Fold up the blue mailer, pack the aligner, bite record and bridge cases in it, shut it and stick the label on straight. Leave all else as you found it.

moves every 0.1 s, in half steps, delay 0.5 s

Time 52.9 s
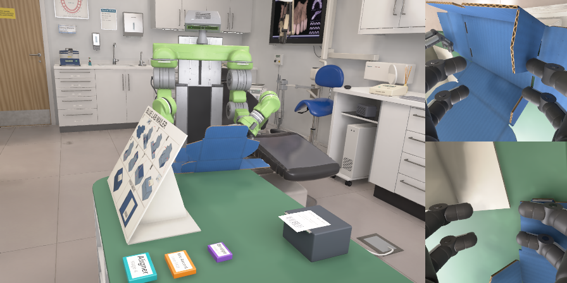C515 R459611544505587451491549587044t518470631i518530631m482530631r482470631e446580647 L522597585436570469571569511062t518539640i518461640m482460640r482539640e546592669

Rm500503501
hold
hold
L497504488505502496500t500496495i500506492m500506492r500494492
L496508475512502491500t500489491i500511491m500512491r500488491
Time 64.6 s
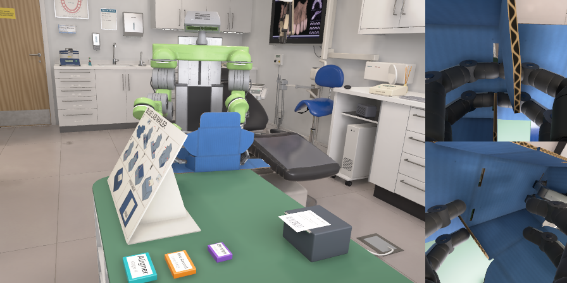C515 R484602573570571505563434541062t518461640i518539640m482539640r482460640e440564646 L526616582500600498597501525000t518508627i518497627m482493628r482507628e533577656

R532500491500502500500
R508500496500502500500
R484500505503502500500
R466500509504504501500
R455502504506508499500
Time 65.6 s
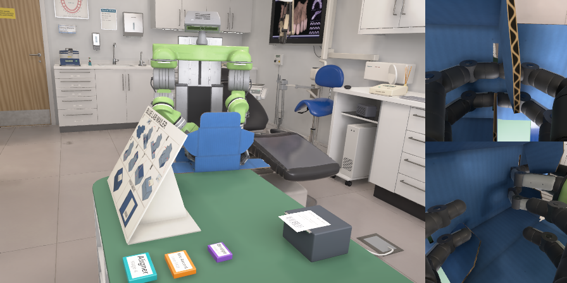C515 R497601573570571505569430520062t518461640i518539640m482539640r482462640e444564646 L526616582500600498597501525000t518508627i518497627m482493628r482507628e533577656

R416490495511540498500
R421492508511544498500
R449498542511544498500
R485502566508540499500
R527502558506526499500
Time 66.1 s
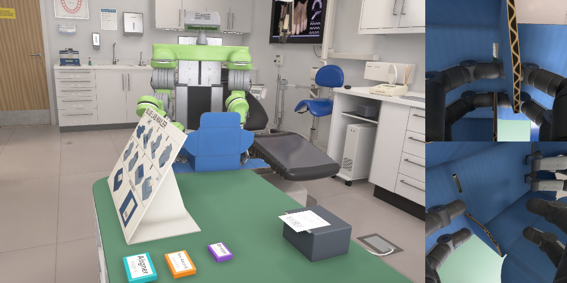C515 R480600569571571497571429500062t518461640i518539640m482539640r482461640e437564648 L526616582500600498597501525000t518508627i518497627m482493628r482507628e533577656

R556498529500506500500
R551496498486480505500
R532494477474462511500
R530490467469454512500
R534492468468450509500
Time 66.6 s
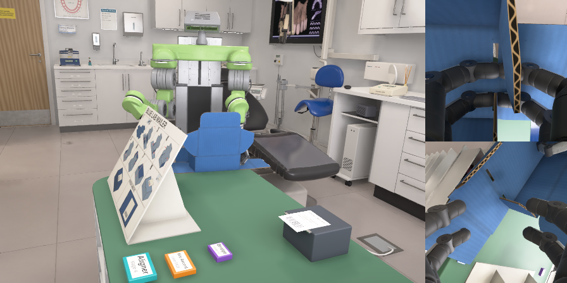C515 R466599578566571475563430467062t518461640i518539640m482539640r482461640e435580666 L526616582500600498597501525000t518508627i518497627m482493628r482507628e533577656

R541494478470450507500
R546496492471452508500
R546498509472452507500
R544498521476454505500
R544500528482458501500
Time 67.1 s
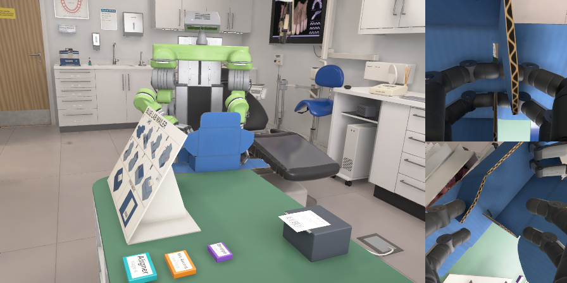C515 R478596575568571480572431499063t518461640i518539640m482539640r482461640e438579658 L526616582500600498597501525000t518508627i518497627m482493628r482507628e533577656

R546502529487462500500t500501500
R546502529494470501500
R542502527498478499500
R525502516500488500500
R505500504500496500500t500502501
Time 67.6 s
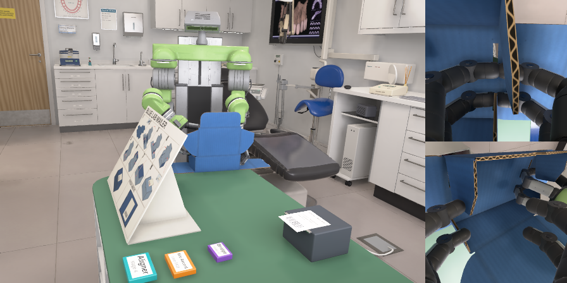C515 R489595577570571494564440548063t518460640i518539640m482539640r482461640e442579653 L526616582500600498597501525000t518508627i518497627m482493628r482507628e533577656

R483500492496498499500
R466500485493498500500
R459500484497500500500
R459498482503504500500t500499499
R460496477509508502500
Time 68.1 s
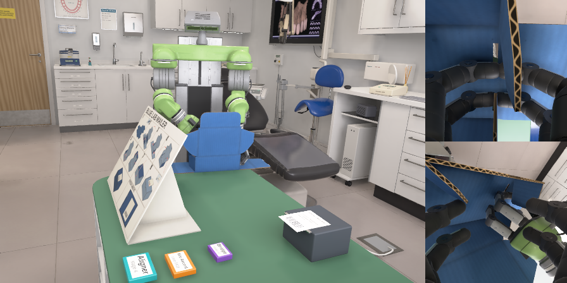C515 R498595585570571505552443564062t518461640i518539640m482539640r482461640e445578652 L526616582500600498597501525000t518508627i518497627m482493628r482507628e532577656

R464498475516510502500
R466498472522512501500
R468498473522512501500
R480500483513508502500
hold
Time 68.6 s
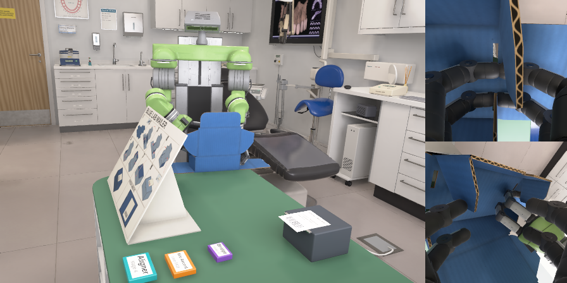C515 R489595580571571503553444564062t518462640i518539640m482539640r482461640e441576650 L526616582500600498597501525000t518508627i518497627m482493628r482507628e533577656

R501500498
hold
hold
hold
R502502497
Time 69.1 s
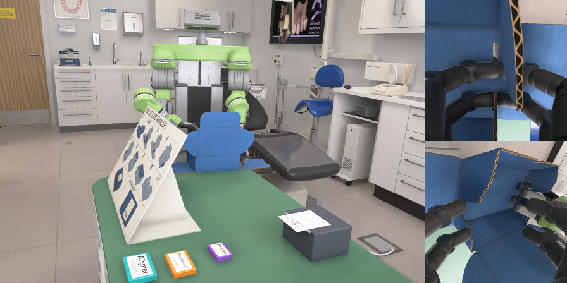C515 R481594575570571508559436550062t518461640i518539640m482539640r482461640e438570644 L526616582500600498597501525000t518508627i518497627m482493628r482507628e533577656

R504504495
hold
R504502498
hold
hold
R469510484509510514500t500502497i500496495m500496495r500504495
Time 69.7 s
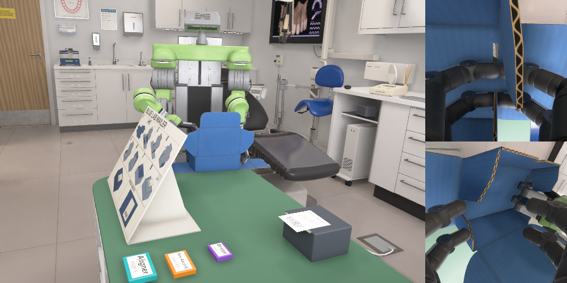C515 R481594574570571508559436550062t518461640i518539640m482539640r482461640e438570643 L526616582500600498597501525000t518508627i518497627m482493628r482507628e533577656

R439518472516518529500t500509491i500490491m500490491r500509491
R430520467518520536500t500511492i500488492m500488492r500512492
R431520466517520538500i500489496m500490496r500511496
R430520467513520542500t500504498i500492498m500492498r500508498
R432524474508518546500t500502499r500505499
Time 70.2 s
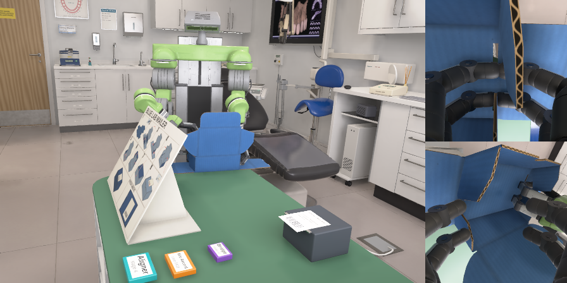C515 R479595573567574508563438546060t518462639i518538639m482538639r482462639e438569642 L526616582500600498597501525000t518508627i518497627m482493628r482507628e532577656

R440530483499512552500t500503500
R452534491492506551500t500503500i500499500m500499500r500501500
R472544497494502535500t500504500
R491546498495500516500
R501530498
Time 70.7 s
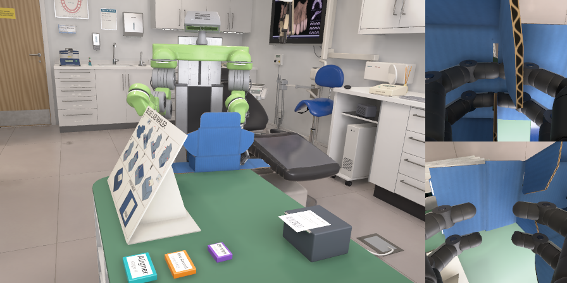C515 R459601565538592509588461526033t518474631i518523631m482523630r482477630e437560634 L526616582500600498597501525000t518508627i518497627m482493628r482507628e533577656

R503512500
hold
hold
R501508498
R501518498
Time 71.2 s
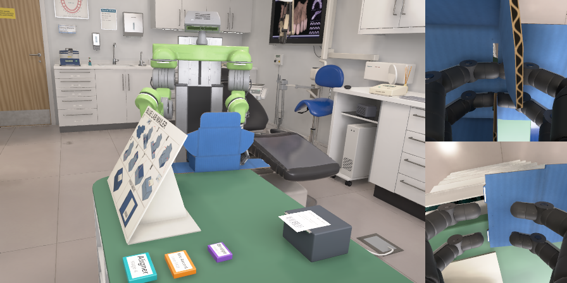C515 R451611563514599503596486525028t518478631i518522630m482522630r482478630e441569635 L526616582500600498597501525000t518508627i518497627m482493628r482507628e533577656

R501522498
R503520500
hold
R503504500
R510502500
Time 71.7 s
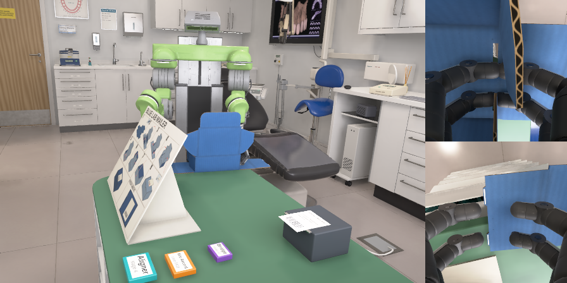C515 R452613563514599503596486525028t518478631i518522630m482522630r482478630e441570635 L526616582500600498597501525000t518508627i518497627m482493628r482507628e533577656

R518502503
R522502504
R522500504501500498500
R518496503505500486500
R513488500508500473500t500505498i500497499m500497499r500504498
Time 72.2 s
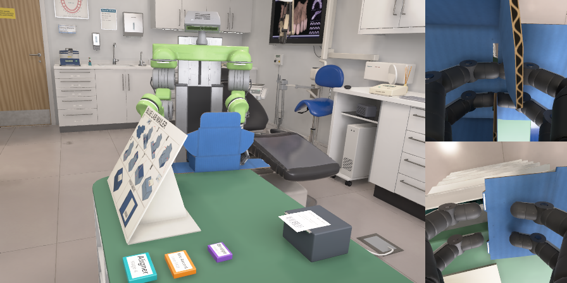C515 R452616563514599503596486525028t518478631i518522630m482522630r482478630e441572636 L526616582500600498597501525000t518508627i518497627m482493628r482507628e533577656

R508482499508500466500t500509496i500494498m500494498r500509496
R508480499508500463500t500509496i500495498m500495498
R511482498508500463500m500496499
R513482500509500464500m500499500
R516484499509500464500t500507499r500506498
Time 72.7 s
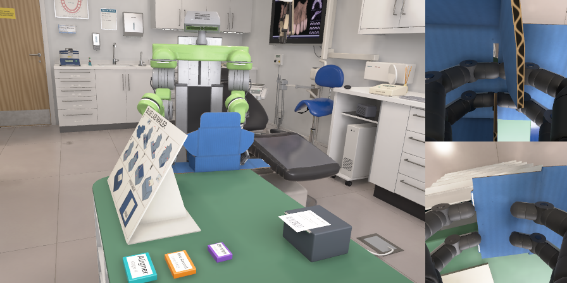C515 R455614564522597506594477525034t518471633i518521630m482522630r482474632e440569635 L526616582500600498597500525000t518508627i518497627m482493628r482507628e533577656

R517486500508500463500r500505499
R517488500508502463500t500504501
R517490500510502463500t500505502r500504500
R517492500510500463500t500504502i500499499m500499499r500504499
R516494499508500463500i500499500r500501500
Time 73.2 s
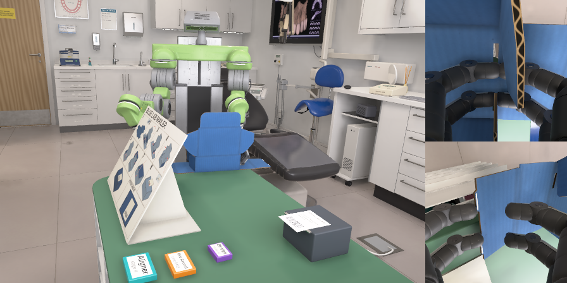C515 R455608564551585514582447522025t518475628i518517628m482516629r482479629e432562631 L526616582500600498597500525000t518508627i518497627m482493628r482507628e533577656

R513494500508502463500t500499504i500501501m500501500r500498501
R513494500509502464500t500496505i500502502m500503502r500497502
R513494500509500464500i500503502r500497502
R513494500509500464500i500503501m500503501r500497502
R512496501509502464500t500495504r500497501
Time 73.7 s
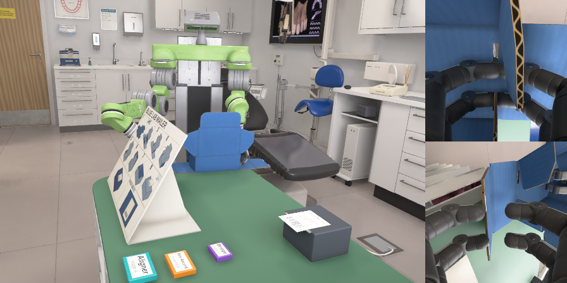C515 R457603564575563520561422517016t518484625i518516628m482516628r482485628e425559627 L526616582500600498597501525000t518508627i518497627m482493628r482507628e533577656

R512496501507502468500m500502500
R507498500504500478500t500498501i500503501m500503501r500494503
Rm500502501r500493504
Ri500502500r500493504
Rr500498501
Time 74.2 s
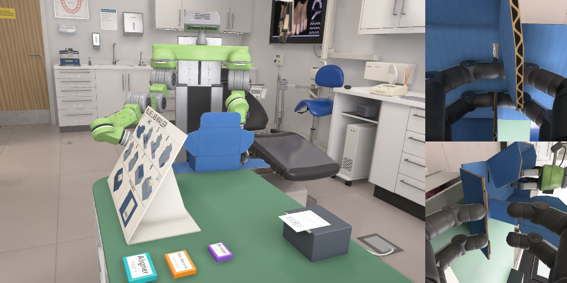C515 R459599565591534524533406508023t518480630i518519630m482519630r482483628e421562622 L526616582500600498597501526000t518508627i518497627m482493628r482507628e533577656

R507498500499500504500t500498500i500502500m500502500e505510506
R524488501495500524500t500492501i500506500m500506500r500496499e525530526
R542474504492500541500t500492501m500506500e542536537
R551464508492500534500t500495500r500496499
R550464510497500518500t500500499
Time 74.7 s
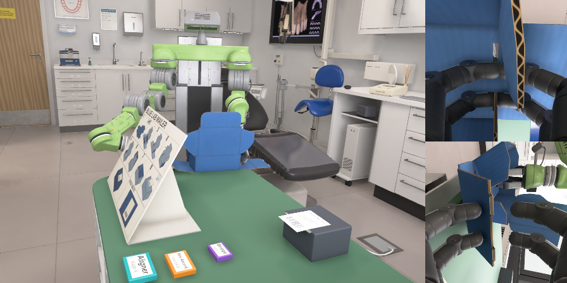C515 R460599565594524525523403507028t518478631i518522631m482522631r482476632e420563621 L526616582500600498597501525000t518508627i518497627m482493628r482507628e533577656

R547464508500500500500
R544466508504498485500t500500501i500494498m500493498r500506499
R548470509505498484500t500502500m500494498
R553478510502500487500t500501500i500501500m500502500r500499500
R556486512t500501500r500496501
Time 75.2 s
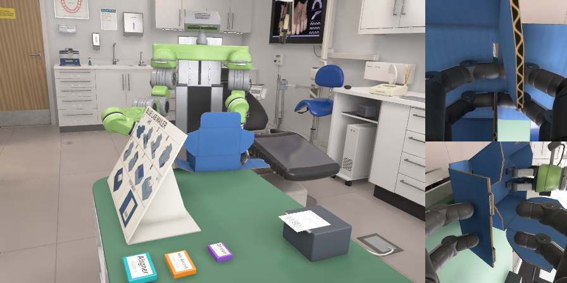C515 R469592567585548522546412512042t518470631i518528631m482528631r482472630e428568628 L526616582500600498597501525000t518508627i518497627m482493628r482507628e533577656

R558494513500500500500r500496501
R558500513500500507500i500502501
R556504512497500510500
R535504506
R513502502
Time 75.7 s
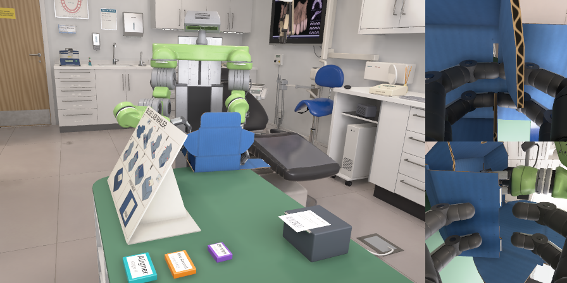C515 R483585570589539523537408510038t518472630i518526630m482526630r482473630e433570631 L526616582500600498597501526000t518508627i518497627m482493628r482507628e533577656

hold
hold
R510512500499500512500t500504500i500497500m500498500r500503500
R518520503496500522500t500506500i500495500m500495500r500505500
R522522504494500525500i500495500
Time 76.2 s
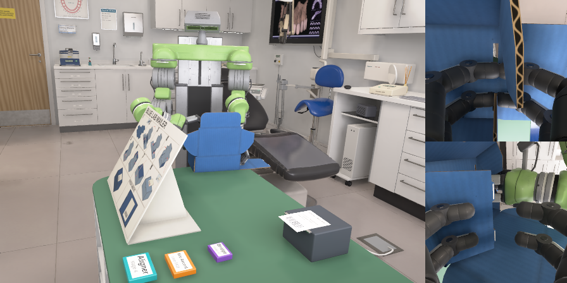C515 R493584573587544523543410512040t518472631i518528631m482528630r482472630e439572634 L526616582500600498597501525000t518508627i518497627m482493628r482507628e533577656

R520522503495500524500i500495500m500495500r500505500
R501514498497500510500t500501500i500495500m500495500r500505500
R482510494501502498500t500501500
R472510491500502500500t500501501
R470514493497500510500t500500501i500494497m500494498r500506498
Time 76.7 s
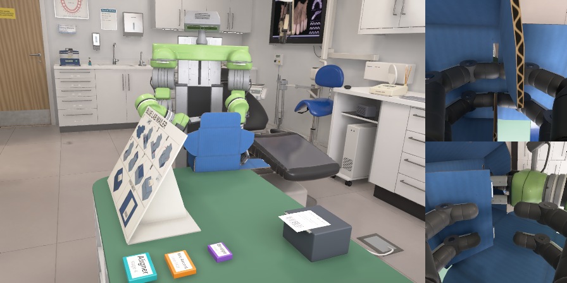C515 R495587573580556521554417515030t518478630i518524631m482524630r482476630e442571634 L526616582500600498597501525000t518508627i518497627m482493628r482507628e533577656

R473520492494500528500t500503499i500488495m500488495r500512495
R478528493492500541500t500505498i500488494m500487494r500513494e516478502 Le500516503
R484534495490500547500t500495503i500505502m500504502r500495502
R488536496490500547500t500491505
R492528497493500530500t500489505i500509504
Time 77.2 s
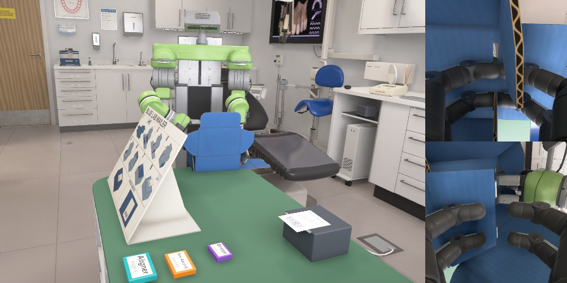C515 R491589572575563519561422516018t518484629i518518630m482519630r482482630e441570634 L526616582500600498597501525000t518508627i518497627m482493628r482507628e533577656

Rt500492504m500504502r500494503
R498510499502500501500
Rr500495503
Rt500494504
R501502498500500500500t500495504 L501502498500500500500
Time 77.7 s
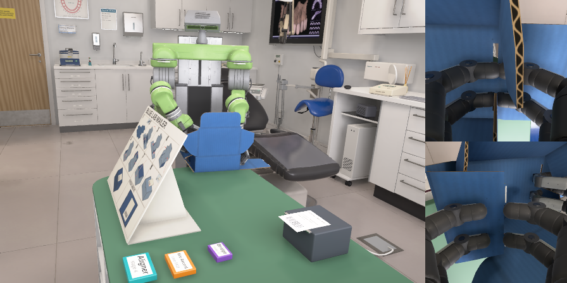C515 R486596571547587512584451522019t518483629i518517630m482517630r482484629e447566635 L526616582500600498597501525000t518508627i518497627m482493628r482507628e532577656

Rt500495505
Rr500497502
Rr500498501
Rt500497502r500499500
R498512503499500504500t500501500r500501499 L500510503
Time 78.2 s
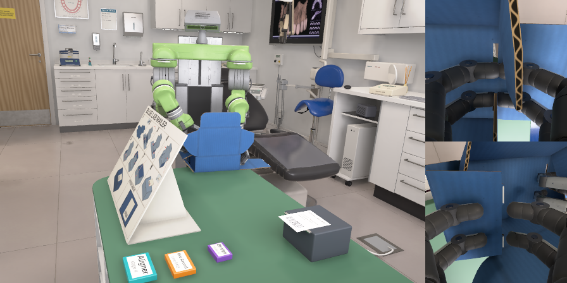C515 R486595571547588512585452522023t518480630i518518630m482519631r482481631e447566635 L526616582500600498597501525000t518508628i518496628m482493629r482507629e532577656

R495530506496500519500r500502499e515510506 L501524508504500501500
R494546508495500534500e526510512 L502534511507500500500
R495552506493500540500e532510514 L503536510
R496560505493500542500e534516515
R493572502496500542500t500496503m500499501r500499502e532520517 Le502518504
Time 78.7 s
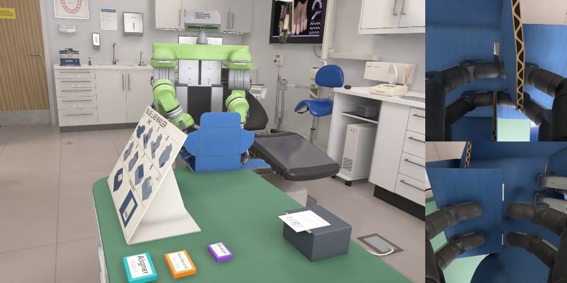C515 R486595570545588511586453523023t518480631i518519630m482519631r482479631e447566635 L526616581500600497597501525000t518508628i518496628m482493629r482507629e532577656

R490580503497500538500t500499502i500495502m500494501r500503500e529530514
R488578503502502524500t500503500i500491501m500489499r500509497e515536514
R499508492503500500500t500507498i500486500m500485498r500515493 L499506492503500500500
Rm500485499
R494510491498500499500t500505499i500490500m500491499r500506497 L498508496500500500500
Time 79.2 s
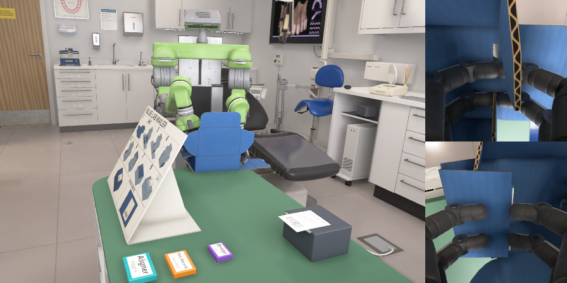C515 R485598570515599501596486526019t518485628i518519625m482520626r482484628e456563638 L526616582499600498597501526000t518507627i518496627m482493628r482506628e533577655

Ri500495501r500503500
Rm500496500
Rt500499501i500500502m500498501r500501500
Rt500497502i500504504m500502502r500498502
Rt500496502i500506504m500504503r500495502
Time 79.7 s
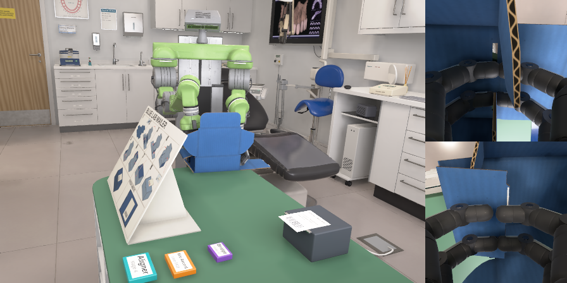C515 R485599569510599499596490526000t518491625i518506622m482507623r482495624e457561639 L526616581500600498597501525000t518508628i518496628m482493629r482506629e532576655

R498496503t500495503i500507505m500505503r500495502
R498472503t500493504i500509505m500508504r500492503
R500452507496490502500t500492503i500512505m500511504r500489504
R501448518491474506500t500493502i500511503m500510503r500490503
R503464530484456511500
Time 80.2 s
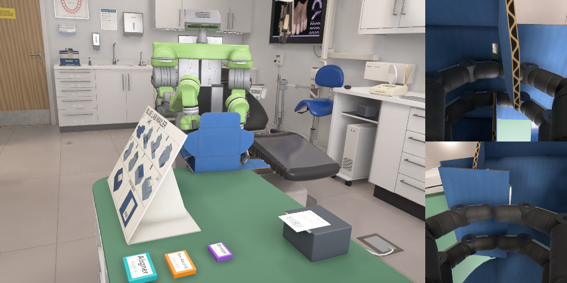C515 R485598569510600499596491526001t518489627i518507624m482508625r482492626e457561639 L526616581500600498597501525000t518508628i518496628m482493629r482507629e532576655

R507486538481442516500t500498500e506522545
R507502540480436517500
R506508542478434516500
R505510544478434516500
R506510545480434517500
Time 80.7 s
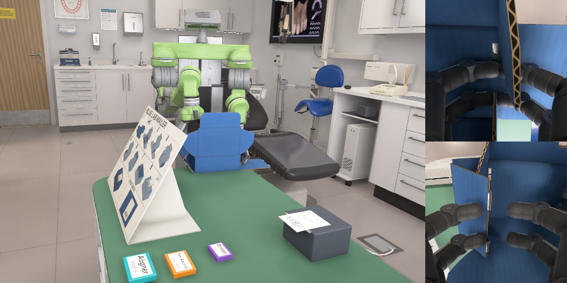C515 R485589572506600494590497544026t518479631i518521630m482521631r482479630e458557643 L526616581500600498597501525000t518508628i518496628m482493629r482507629e532576655

R506510542480434517500
R506510542480434517500
R504512541480434517500
R504512541480434517500e480546553
R504520531482444514500
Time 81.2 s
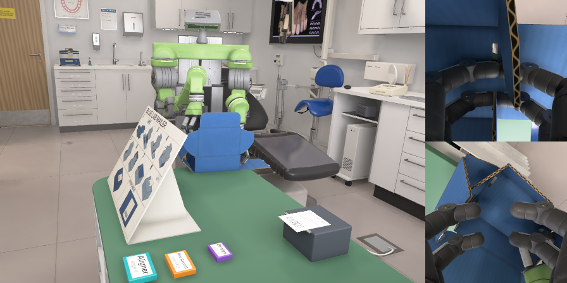C515 R487590583502596473546523586028t518478631i518522630m482522631r482479631e458572657 L526616581500600498597501525000t518508628i518496628m482493629r482507629e532576655

R506536512488460509500
R504538501494478505500
R501520498
hold
R502500501
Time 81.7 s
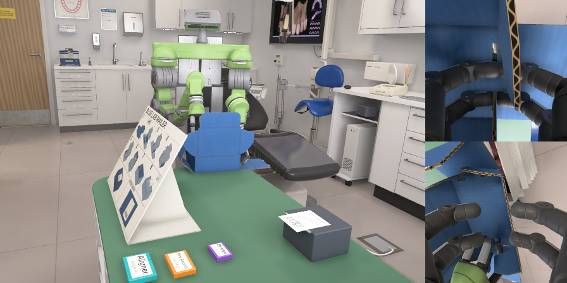C515 R488593593509590457487544589028t518478631i518522630m482522631r482478631e454588670 L526616581500600498597501525000t518508628i518496628m482493629r482507629e532576655

hold
R501510498498500499500t500507500i500495500m500495500r500505500
R503528492494500498500
R504540488490502497500i500495500m500495500r500505500
R504544488487502498500t500503500i500495500m500495500r500505500
R503534492i500495500m500495500r500505500
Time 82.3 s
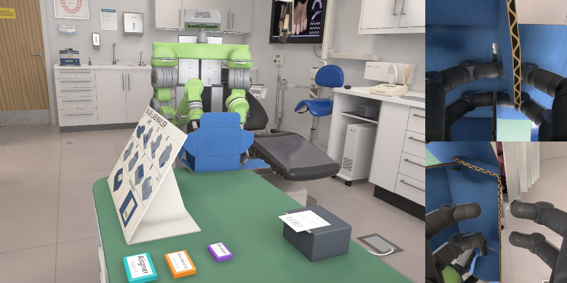C515 R489598593511589455477546586028t518478631i518522630m482522631r482478631e453593671 L526616581500600498597501525000t518508628i518496628m482493629r482507629e532576655

R502516497496500499500t500502500i500495500m500495500r500505500
Rt500503500i500495500m500495500r500505500
Rt500504500i500495500m500495500r500505500
Rt500504500i500495500m500495500r500505500
Rt500504500i500495500m500495500r500500499
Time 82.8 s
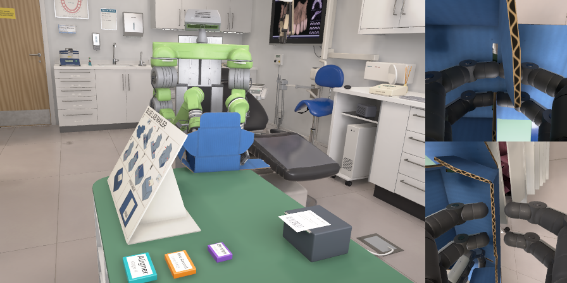C515 R490607591513585449479553582013t518486631i518515631m482514631r482486631e451602675 L526616581500600498597501525000t518508628i518496628m482493629r482507629e532576655

Rt500504500i500495500m500499500r500499500
Rt500501499i500498499m500498499r500503499
Rt500503497i500495496m500494496r500507497
Rt500505495i500492493m500490493r500511494
Rt500506495i500490493m500489493
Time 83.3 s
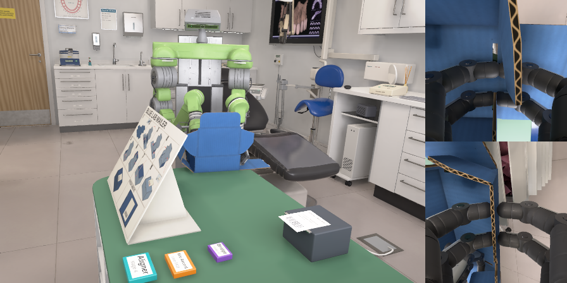C515 R490608590513584448479554582000t518491631i518507631m482508631r482491631e451602675 L526616581500600498597501525000t518508628i518496628m482493629r482507629e532576655

Ri500491494m500490494r500510494
Ri500491495
R499496502t500505497
hold
R499498502
hold
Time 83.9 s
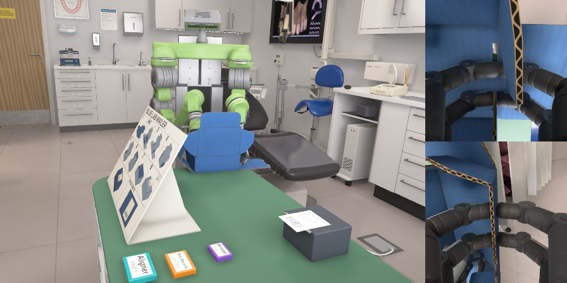C515 R490608590513585448479553582000t518492630i518506630m482507630r482492630e451602675 L526616581500600498597501525000t518508628i518496628m482493629r482507629e532576655

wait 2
Lt500499499i500503498m500506497r500494497
L502506501t500505502i500494501m500498500r500503500
Lt500512503i500485502m500489501r500512501
L500504503t500513503i500483503m500486502r500515502
L500502503t500513503i500484503m500485502r500514502e502494501
Re499498502 Lt500511502i500487502m500488501r500511501e500492503
L502502504t500508502i500490502m500492501r500508501
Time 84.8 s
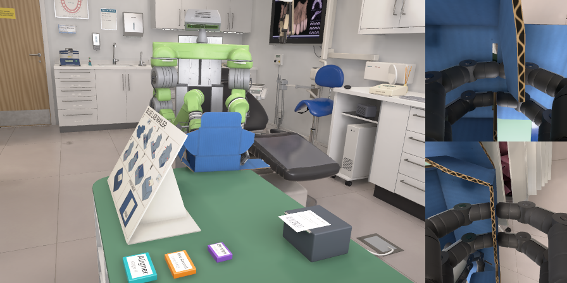C515 R490608590513584448479553582000t518492630i518506630m482507630r482492630e451602675 L526616581499600498597501526000t518508628i518496628m482493629r482507629e532576655

R502498501501500498500 Lt501506502m500495501
R501496498509500502500 L502498501
R502496494519500504500 L504494498t500499501i500497501m500498500r500502500
R503494492524500505500 L505490496503502500500t500494499i500504499m500504499r500496499
R503494492524500505500 L504486498t500491497i500509497m500509497r500491497
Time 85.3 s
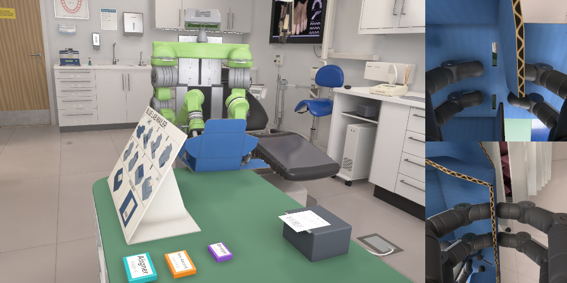C515 R490608590513585448479553582000t518492630i518506630m482507630r482492630e451602675 L526616581499600499597501525029t518523630i518477630m482476630r482523630e533574655

R502496491524500505500 L506486499t500492497i500510496m500510496r500490496
R500496493522500504500 L506486499t500502501i500500501m500500501r500500501
R500496493521500506500 Lt500504502i500499502m500499502r500501502
R503496492522500507500 Li500497503m500497503r500503503
R503498492524500505500 L499498502i500499501r500501501
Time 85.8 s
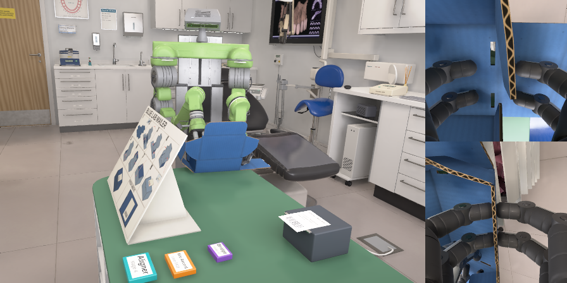C515 R490607589510591461477541589000t518492630i518506630m482507630r482492630e454594668 L527614580499600500597500525031t519522630i518475630m482475630r482525630e533572654

R500498493521500506500 Li500499500
R500498497512500504500
R500498500
hold
hold
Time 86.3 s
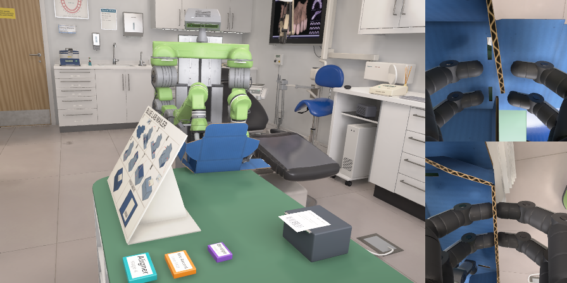C515 R491607587505598481476519595000t518492630i518506630m482507630r482492630e458581658 L528612580500600500597500525027t519522631i518479631m482479631r482521631e533571654

hold
hold
Lt500494500i500505500m500505500r500495500
L500496500501498498500
L500494500501496498500i500505500m500505500r500495500
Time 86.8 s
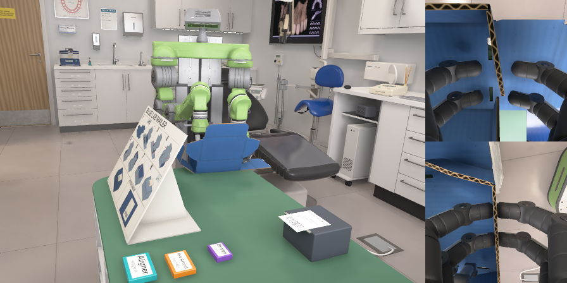C515 R491607586502599489475511596000t518492630i518506630m482507630r482492630e459577656 L528612580500600500597500525028t519522631i518478630m482478631r482522631e533571654

L498494499t500498500i500505500m500505500r500495500
Lt500498500i500505500m500505500r500495500
Lt500497500i500505500m500505500r500495500
Lt500497500i500505500m500506500r500495500
Lt500496500i500505500m500505500r500495500
L499498502t500496500i500505500m500506500r500495500
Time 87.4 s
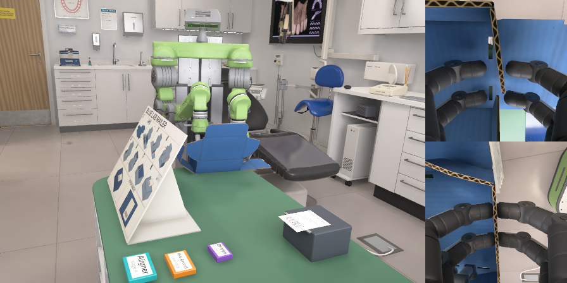C515 R491607586502599489475511596000t518492630i518506630m482507630r482492630e459577656 L528612579500600501597499526016t519516631i518484630m482484631r482516631e533570653

Lt500496500i500505500m500505500r500495500
Lt500496500i500505500m500501499r500500499
L499500502t500500499i500501499m500502498r500498498
Lt500498497i500503497m500506496r500494496
Lt500496496i500506495m500509495r500491495
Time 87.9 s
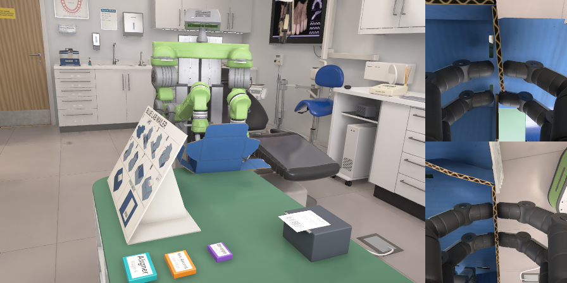C515 R491607586502599489475511596000t518492630i518506630m482507630r482492630e459577656 L528611579500600501596499526004t519511631i518491631m482492631r482509631e533570653

Lt500495497i500507495m500509495r500490495
Li500507496
Lr500491496
hold
L500496503
hold
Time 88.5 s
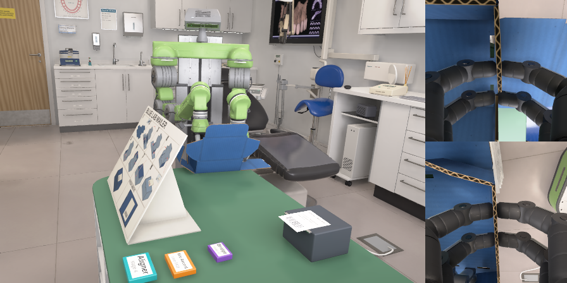C515 R491607586502599489475511596000t518492630i518506630m482507630r482492630e459577656 L528612579500600501596500526000t519509630i518494630m482493630r482507630e533570653

hold
Rt500504498i500491494m500489493
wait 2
Rt500502499i500495497m500494497r500505498
Rt500500499i500499500m500499500r500501500
Rt500499500i500501500m500501500r500499500
Rt500499500i500502500m500502500r500498500
Rt500498500i500502500m500502500r500498500
Rt500497500i500503500m500503500r500497500
Rt500492500i500509500m500509500r500492500
